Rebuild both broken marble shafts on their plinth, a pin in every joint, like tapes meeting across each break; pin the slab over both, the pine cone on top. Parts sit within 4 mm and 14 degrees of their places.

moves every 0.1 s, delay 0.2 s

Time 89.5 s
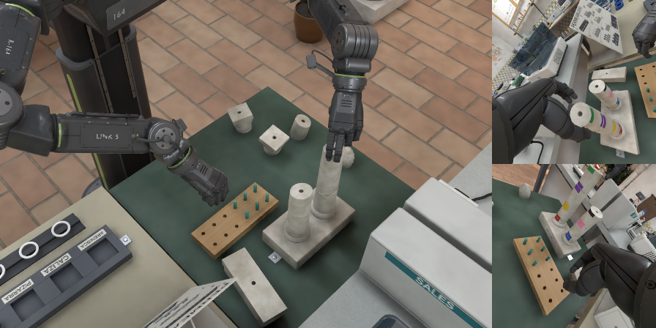C550 R490738424500600500594500467008t513525604i513554605m505536562r492534556l482533550e402661410 L549697432502600499516501599058t513497604i520426605m505425605r492466555l482468549e535662526

R522530527500504499500e534526510 L496503552503493503500e521505551
R517525521500503499500 L495517558504491503500
R511520514 L495528559504490504500
R506513508 L494535556504489505500
R502507504 L495539553505489505500
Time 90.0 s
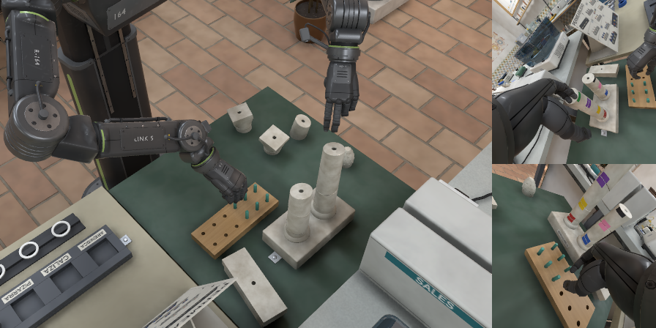C550 R498749433500600500593500462008t512525604i513554605m505536562r492534556l482533550e415671413 L548700451499600502505498600058t513497604i520426605m505425605r492466556l482468550e544664547

L495542551505488505500
L495545549505488504500
L495547547505488504500
L496548545505489504500
L496549543505490504500e494510532
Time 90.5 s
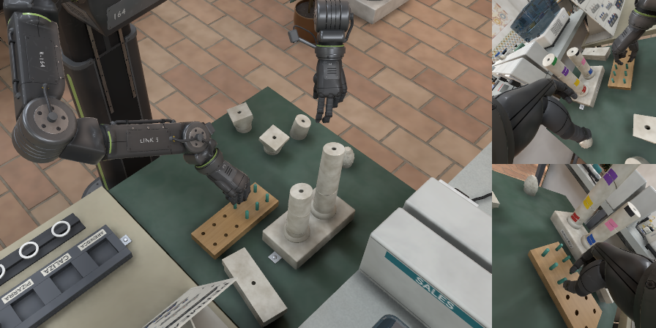C550 R499751434500600500593500462008t512525604i513554605m505536562r492534556l482533550e416673414 L546718473492599508488491599058t513497604i520426605m505425605r492466556l482468550e544672568

L496550541504491504500
L496549538503492503500
L496545533502493502500
L496538527502496501500
L497529519
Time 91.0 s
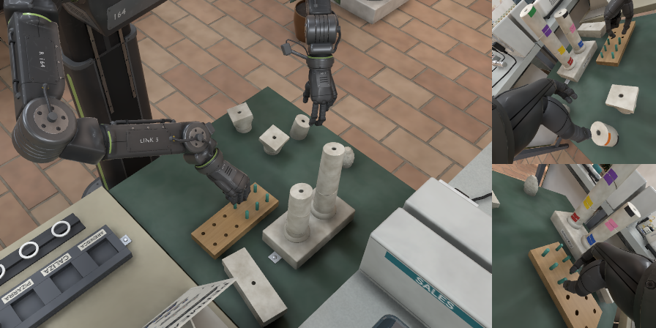C550 R499751434500600500593500462008t512525604i513554605m505536562r492534556l482533550e416673414 L545742492485598512474485595059t513497604i520426605m505425605r492466556l482468550e541676581

L498519512
hold
hold
hold
hold
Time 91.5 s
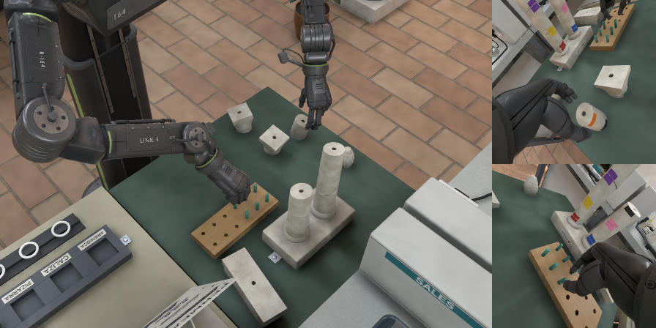C550 R499751434500600500593500462008t512525604i513554605m505536562r492534556l482533550e416673414 L544748496485598512474484595059t513497604i520426605m505425605r492466556l482468550e539679584

hold
hold
R498500500 L499499498
R498500499
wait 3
R499503501
R498507501499500500500
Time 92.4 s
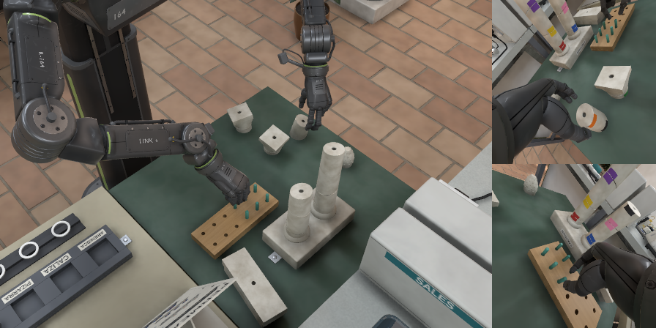C550 R499752434500600500593500462008t512525604i513554605m505536562r492534556l482533550e415673414 L544748495485598512474484595059t513497604i520426605m505425605r492466556l482468550e539679583

R498510501
R499509500
R500508500
R499508501
hold
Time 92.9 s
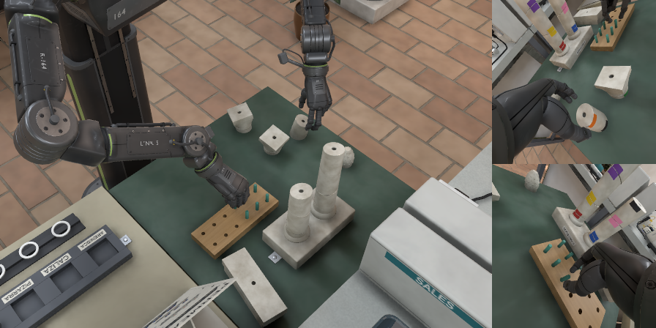C550 R498756434500600500593500462008t512525604i513554605m505536562r492534556l482533550e416675415 L544748495485598512474484595059t513497604i520426605m505425605r492466556l482468550e539679583

R499502501
hold
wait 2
R500500499t500503500i500498500
Rt500505500i500496500
hold
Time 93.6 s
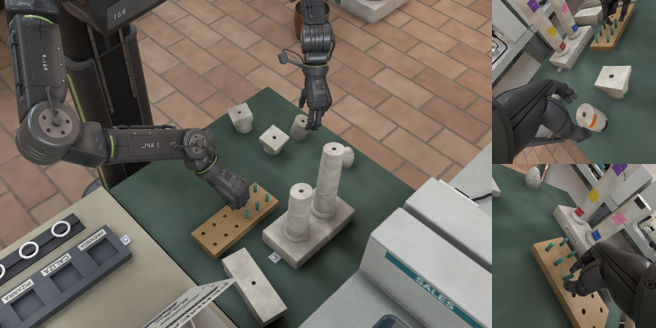C550 R498757434500600500593500462007t513525604i513554605m505536562r492534556l482533550e416676415 L544748495485598512474484595059t513497604i520426605m505425605r492466556l482468550e539679583

Rt500505500i500496500
Rt500504500i500496500
Rt500504500i501496500
Rt500501500i500497500
Rt501505498i501496498r500500499
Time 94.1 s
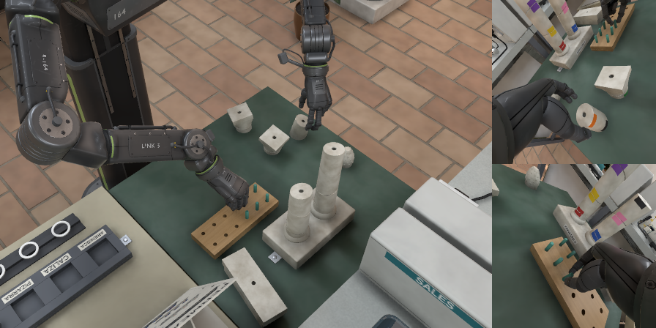C550 R499757434500600500593500462000t513531605i513549606m505536562r492534556l482533550e416676415 L544748495485598512474484595059t513497604i520426605m505425605r492466556l482468550e539679583

Rt501509496i501491496m500500497r500500497l501500498
Ri501492497
R499498501t500509497
R499492501t500507498i501494498m500500497r500500498l501500498
R499484500t501504499i501496499r500500498
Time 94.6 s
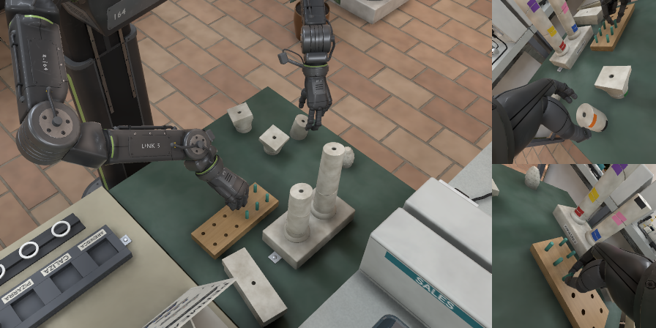C550 R499757434500600500593500462000t512532604i513548605m505537559r492534553l483533548e416676415 L544748495485598512474484595059t513497604i520426605m505425605r492466556l482468550e539679583

R500473499m500500497r500500498l500500498e499483494
R503463498r500501499l500501499e499478493
R509452495500500499500m500500499e501471492
R515444491e504467493
R521440488500500499500t500506498i500494498r500501499e509466495
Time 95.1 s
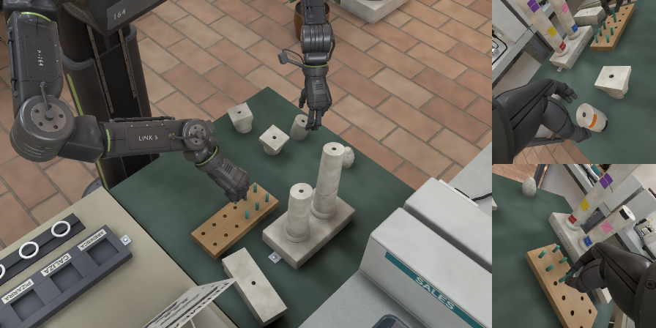C550 R500745433501600499592499462000t513532604i514548605m505537556r492534551l482533546e415669413 L544748495485598512474484595059t513497604i520426605m505425605r492466556l482468550e539679583

R525440486l500501499e512465497
R530442483500500499500t500504499i500496499e516469500
R534445481t501504499e518471502
R539450477499500499500l500499500e523475505
R542456476499500498500m500500501r500500501l500499501e529479508
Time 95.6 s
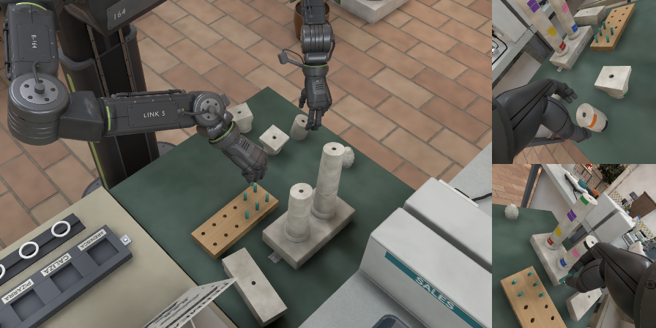C550 R512719426502600500592498462000t512532604i513549605m505537556r492535550l482534545e420655412 L544748495485598512474484595059t513497604i520426605m505425605r492466556l482468550e539679583

R543467475
R541478476i501495498
R533492481t501506499i501494498
R523501487t501507498m500500499r499500499l500501499
R512504493t501508498i501493498m500500498r499500498
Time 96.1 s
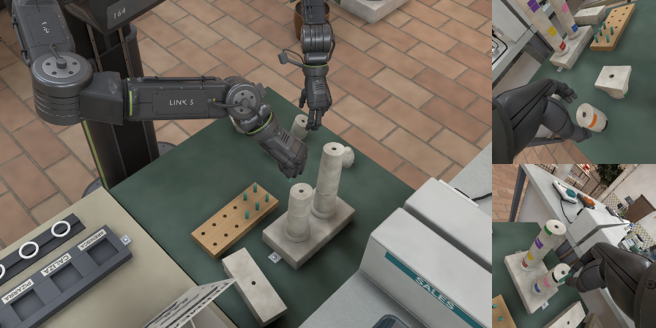C550 R531707415503600499592497462000t513531605i513548605m505537557r492535551l482534546e433649416 L544748495485598512474484595059t513497604i520426605m505425605r492466556l482468550e539678583

Rt501508497i501492497l500501498
Rt501507498i501493498m500500498r500501498
Rt501504499i501496499
Rm500500501r500500501l501500500
Rl501499501
hold
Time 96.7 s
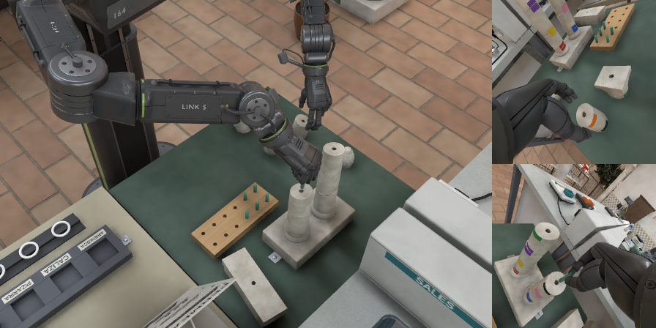C550 R533707414503600499592497462000t513532605i514548606m505537555r491536548l482535544e436650417 L544748495485598512474484595059t513497604i520426605m505425605r492466556l482468550e539678583

R498500500500500499500 L498499500500499500500
R497501501499500498500 L497500500500498500500
R497503502 L497502500
R497505501 L497504501
R498506500 L498505501
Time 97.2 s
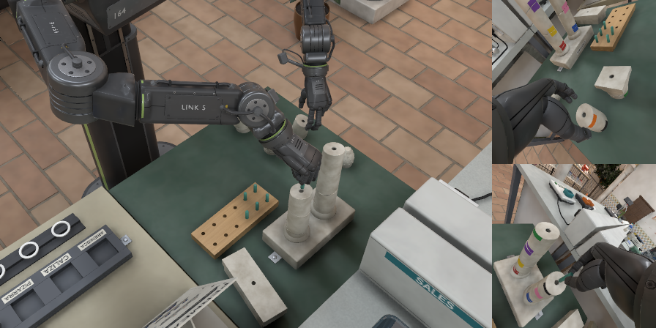C550 R533708414505600498592495462000t513532605i514548606m505537556r491535550l482534545e435651417 L544748495485598512473484595059t513497604i520426605m505425605r492466556l482468550e539679583

R499506500 L498506501
R499506500 L498506501
R499506500 L497506501
R499506501 L497506502
R499507501 L498506501
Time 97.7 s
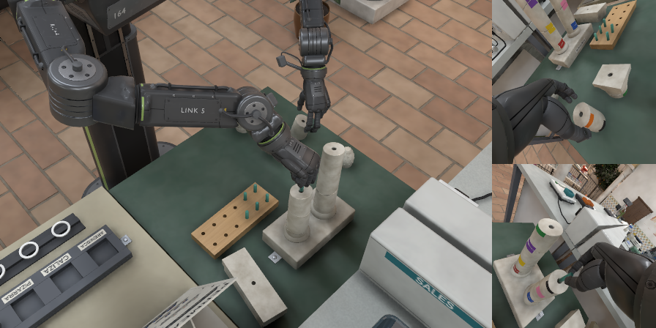C550 R533711414505600498592495462000t513532605i514548606m505537556r491535550l482534545e435652417 L543751496485598512472484595059t513497604i520426605m505425605r492466556l482468550e538680583

R499507501 L498506501
R498506500 L498506501
R498506500 L498506501
R498506500 L498506501
R499505501 L498506501
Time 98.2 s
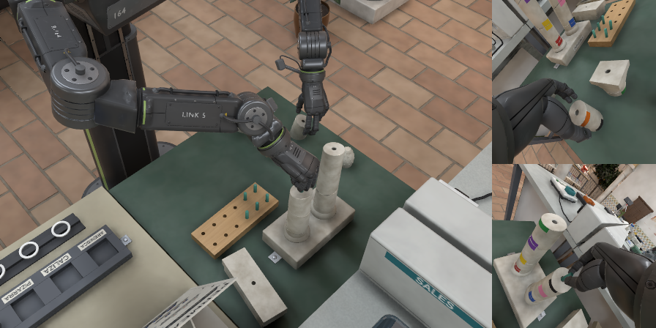C550 R533714414505600498592495462000t513532605i514548606m505537556r491535550l482534545e435654417 L543754496485598512472484595059t513497604i520426605m505425605r492466556l482468550e538681583

L498506501
L498504501
hold
hold
hold
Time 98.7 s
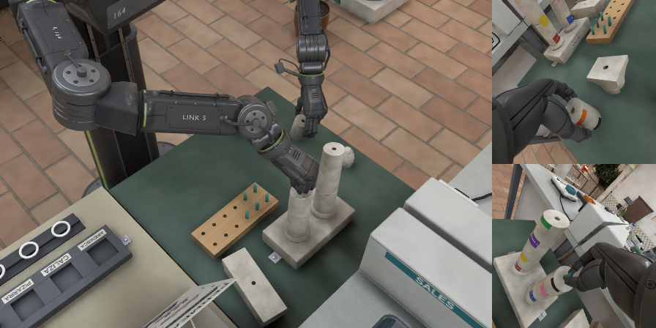C550 R533716414505600498592495462000t513532605i514548606m505537556r491535550l482534545e435655417 L542757496485598512472484595059t513497604i520426605m505425605r492466556l482468550e537682583

Rt501503499i500497499m500500501r500500501l500500501 Lt500497500i500503500m500503500
Rt500501500i500499500r500500501l500500501 Lt500495500i500505500m500505500
Rt500499500i500501500m500500499r500500499l500500499 Lt500495500i500505500
Rt500499500i500501500m500500499r500500499l500500499 Lt500495500i500505500m500505500
Rt500498500i500502500 Lt500495500i500505500m500505500
Rt500497500i500503500 Li500505500m500505500
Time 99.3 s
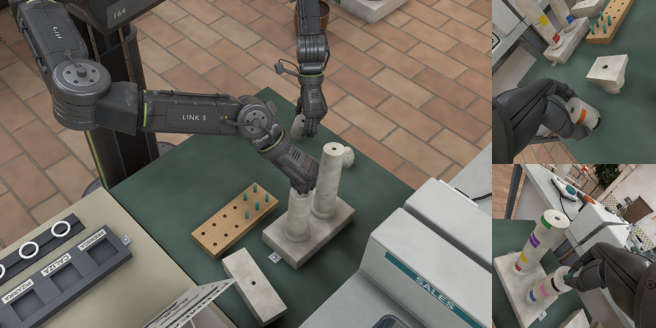C550 R533716414505600498592495462000t513530605i514550606m505537556r491535550l482534545e435655417 L542757496485598512472484595047t513491604i520432605m505431605r492466556l482468550e537682583

Rt500496500i499504500 Lt499496500i500505500m500505500
Rt500496500m500500502r500500502l500500501 Lt499501500i500505500m500505500
Ri499501500m500500504r500500503l500499503 Li499500500m500505500
Rm500500504 Lt500495500i499502500m500502499
Rm500500504r500500502l501499503 Lt501484498i499505499m500504498r500500498l501499498
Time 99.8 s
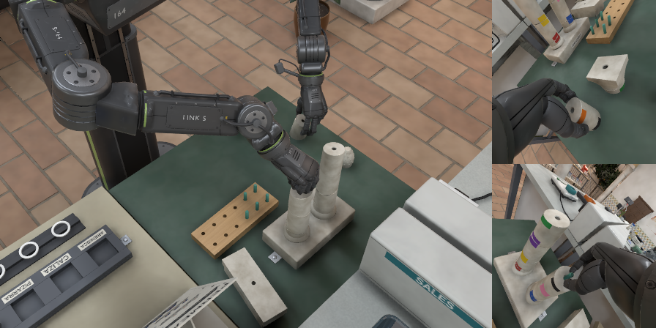C550 R533716414505600498592495462006t513526605i513553606m506537558r492535551l482533546e435655417 L542757496485598512472484595041t512490605i520436605m505437606r492466556l482468550e537682583

Rm500500502r500500502 Lt502476496i499510498m500508497
R498498500t500499500i500501500m500500502 L499498500t502481497i499508499m500507498r500500497
R498491500l500500501e502492500 L499490500t501486498i499507499m500506499l500500498
R497482501r500500501 L498479498r500500498
R492476504 L496463492499500499500t501485497i500508498m500507498r500500498l500500498
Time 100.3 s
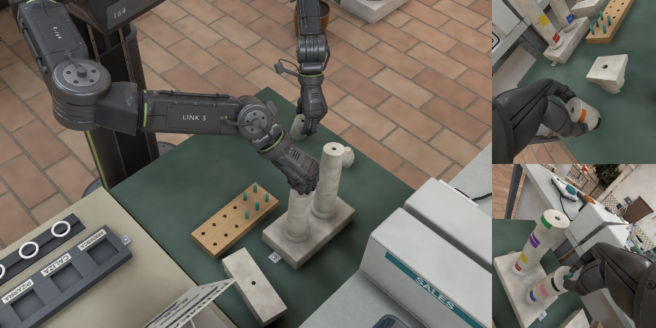C550 R533715414505600498592495462008t512525605i513554606m506537562r492535554l482532549e435654417 L543756496485598512472484595038t513487605i520436605m505436605r492466553l482467548e537682583

R484477508r500499501 L493451484t501483496i499510498m500508497r500500498l500500498
R473490512 L492445474498500498500t502481496m500509497r500500498
R464507515501500501500 L490444466498500498500t502480496i499511498m500509497r500500498l500499498e511487476
R460526517 L491447459498501497500r500500498
R461540517501500502500 L491450454498501497500r500499498
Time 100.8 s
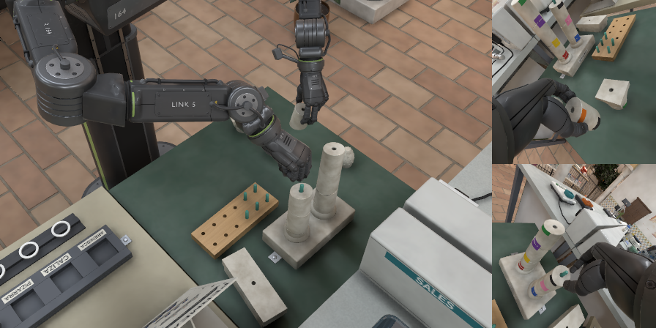C550 R524710418505600498592495462008t512525605i513554606m506537562r492534555l482532550e428650414 L540735487487599510472487595038t513487604i520436605m505437605r492466550l482466544e540677580

R465550516501499502500e483523496 L491453451497501497500
R469555515501499503500e488526499 L492455449497500497500
R473558513e491528501 L492458447497500496500
R477559511502500502500e496532504 L493460445497500496500r499499499l500499499
R482556509e500531506 L493463444497501496500
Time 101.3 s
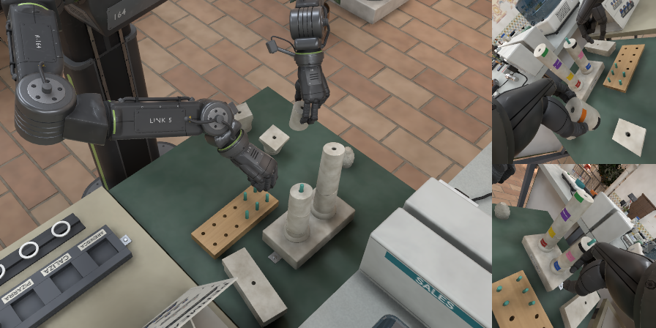C550 R510733425502600499593498462008t512525605i513554606m506537562r492534555l482532550e420660412 L537715464492599507472491596038t513487604i520436605m505437605r492466548l482466544e543673561

R487550507501500501500 L493465443496501497500
R492538505 L493468442496501497500
R495527503 L494471440496500496500
R498515502 L495474439497500496500
L495478439497500497500
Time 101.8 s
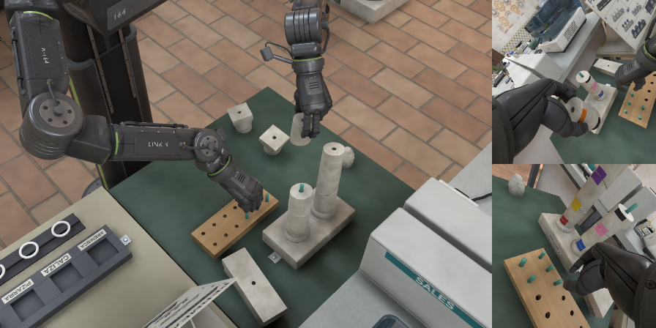C550 R506750426500600500593500462008t512525605i513554606m506537562r492534555l482532550e420671414 L535703441496600503473496596038t513487604i520436605m505437605r491465547l482465543e540667537

R499501501 L496485442497500497500
L497493448
L498503463
L498509478
L500509491
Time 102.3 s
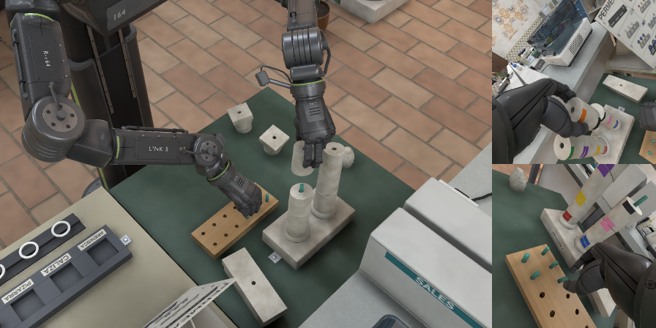C550 R505752426501600500593500462008t512525605i513554606m506537562r492534555l482532550e420672415 L533697416499600501473499596038t513487604i520436605m505437605r491465547l482465543e527661514

L501505498
hold
hold
L499499502
hold
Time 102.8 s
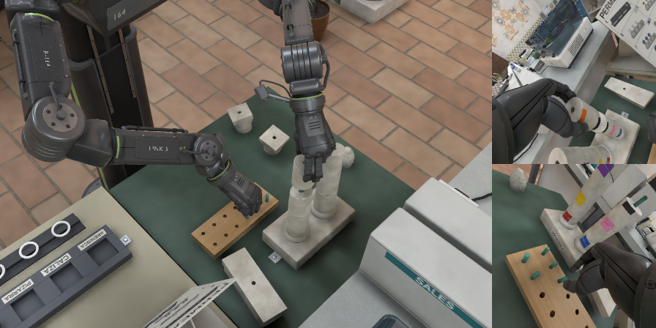C550 R505752427501600500593500462008t512525605i513554606m506537562r492534555l482532550e420672415 L533700414499600500473500596038t513487604i520436605m505437605r491465547l482465543e524662511

hold
L500499503
R500499502
hold
L499498503
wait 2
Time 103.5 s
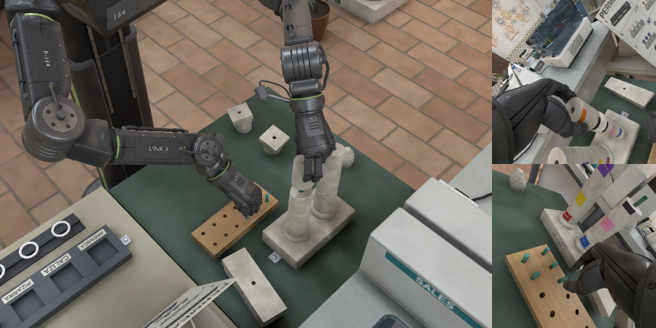C550 R506752427501600500593500462008t512525605i513554606m506537562r492534555l482532550e420672415 L533700414500600500473500596038t513487604i520436605m505437605r491465547l482465543e524662512

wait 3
L500499502
R500501501 L500500502499501501500
R500502501 L500502501
R499504502 L500503501
R499504502 L500505502500501501500
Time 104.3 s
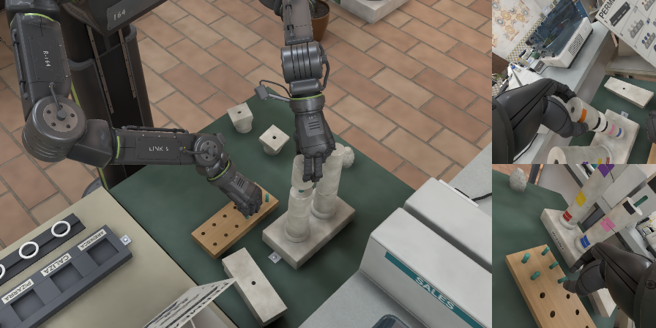C550 R506753427501600500593500462008t512525605i513554606m506537562r492534555l482532550e420673415 L533701414499600499473501596038t513487604i520436605m505437605r491465547l482465543e525663512

R499505502 L500505502
R500505501 L500505502
R500505501 L499505502
R500505501 L499506502
R499505501 L499506502
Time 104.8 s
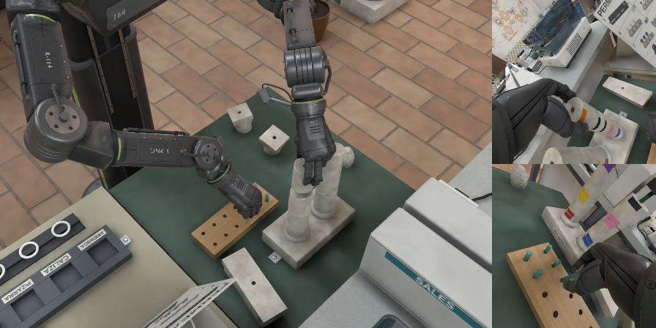C550 R506755427501600500593500462008t512525605i513554606m506537562r492534555l482532550e420674416 L534704414498600499474500597038t513487604i520436605m505437605r491465547l482465543e524664512

L500505502
L500505502
R500500502 L499505502
L499505502
L499504502
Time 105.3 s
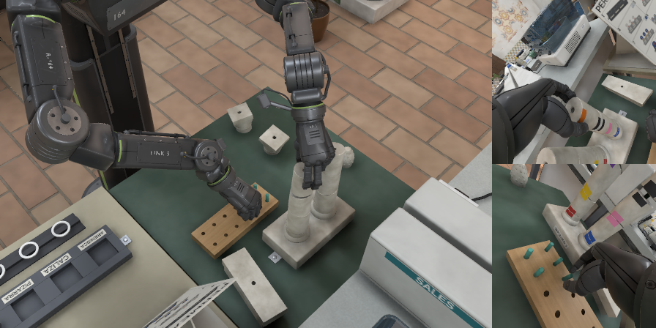C550 R506757427501600500593500462008t512525605i513554606m506537562r492534555l482532550e420675416 L534707414498600499474500597038t513487604i520436605m505437605r491465547l482465543e524666512

hold
hold
R499500501499500501500 Lt502481497i499509499m500507499r500499499
Rt500504500i500496500 L500500502t501487498i499506499m500505499
Rt500506500i501494500 Lt500496500i500502500m500502500r500499500
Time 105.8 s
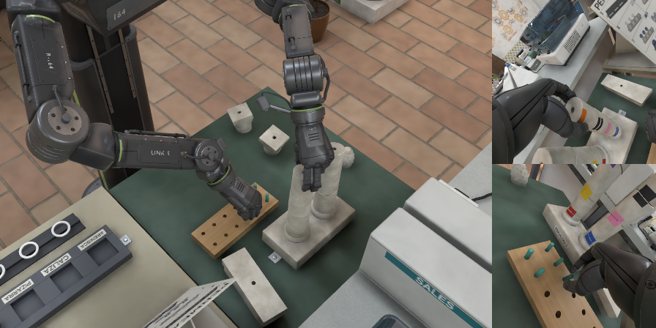C550 R505757427500600500593500462008t512525605i513554606m506537562r492534555l482532550e420675416 L534708414498600499474500597038t513487604i520436605m505437605r491465547l482465543e523667512

Ri501493500 Lt500501500i500499500m500500499r500501501
Rt500506500i501493500 Lt500501500m500499500
Rt500505500i501493500 Lt500502500i500498500m500498500
Rt500503499i500496498 Lt500502500i500498500m500498500
Rt501508497i501492496m500500499r500500499l500501499 Lt500505500i500494500m500494500r500500501l500501501
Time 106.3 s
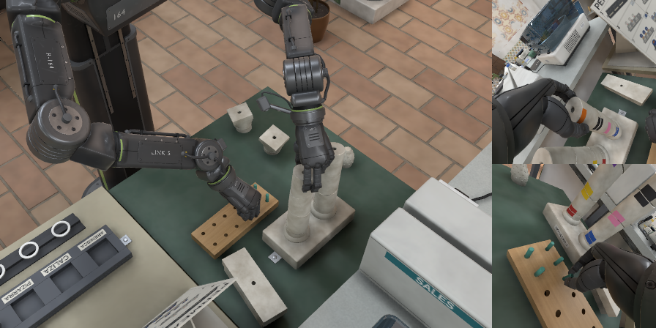C550 R505757427500600500593500462000t512530605i514547606m506537562r492534555l482532550e421675416 L534708414498600499474500597043t513490605i520434605m505434605r491465548l482465543e523667512

Rt501510496i501490496m500500497r500500497l501500498 L499499501t500506500i500492500m500492500r500500503
Lr500501503l500502504
Rt501510497i502490497m500500497l501501498 Lr500501506l500501503
Rm500500497r500500498l501500498 L499497502r500501504l501502503
Rr500500498 L500489502r500500504l501501502e501492499
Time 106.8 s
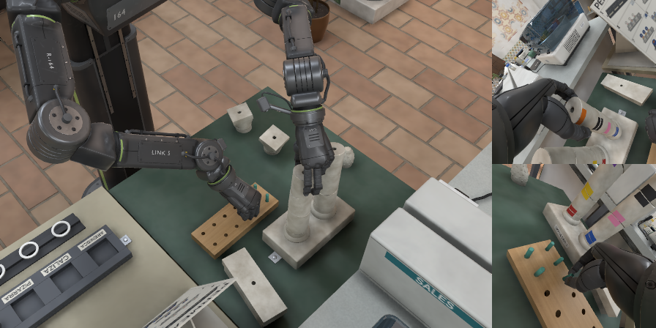C550 R505757427500600500593500462000t512531605i513547606m506537559r492534553l483533547e421675416 L534708414498600499474500597056t513495605i520426605m505427605r492466551l481467546e523667512

R500498501m500500497r500500498l500500498 L500480503t500503500i500497500m500497500l501501502e503488499
R500492501 L499471505500499500500t500506500i500494500m500493500e505486502
R499484501m500500498r500500498l500500498 L498466511500498500500l500500501e510485506
R500474501m500500498r500500498l500501498 L496468526501496500500
R501465501e498478493 L493474542502494500500l500500501
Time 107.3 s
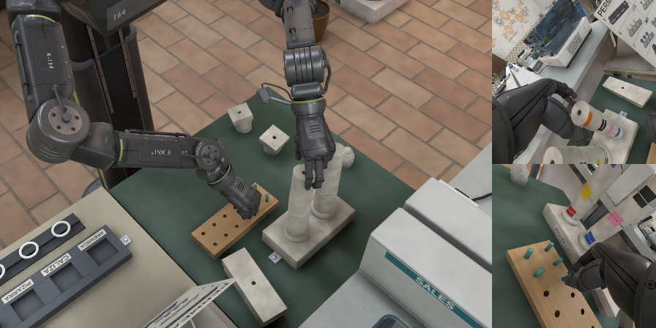C550 R505755427500600500593500462000t512531605i514547606m506537555r492534550l482533545e420674416 L533700415498600499473500596067t513500605i520421605m505421605r492466555l482468549e526662513

R503453502e498472492 L492488556504491500500e531495542
R505444503m500501499r500501499l500501499e499468492 L491501563504489500500l500499501e531488547
R508439503500500500500e501466493 L490516563505487500500e526483545
R512437502e504466496 L490527561506486500500e522479541
R518438502499500499500e510468499 L491536557507486501500e515487533
